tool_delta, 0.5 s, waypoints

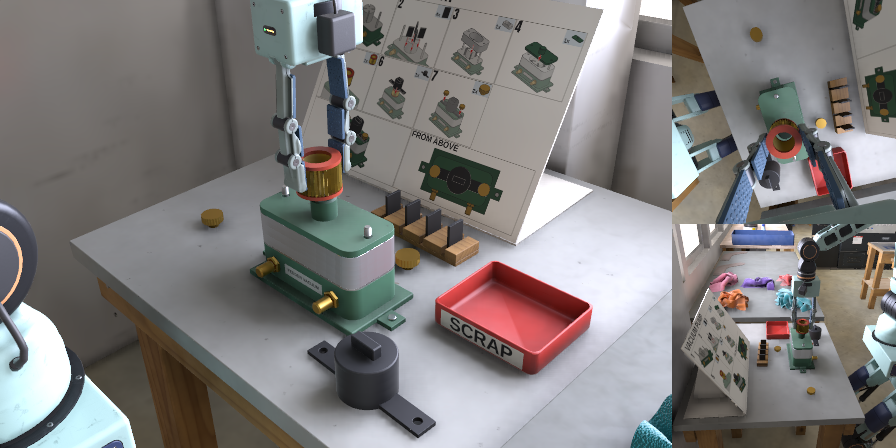R -37 348 715, 0 100 0, 73 0 68, 51. Camera 513, -2 51 86, 100 5 0

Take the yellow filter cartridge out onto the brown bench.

R596469516500500500494
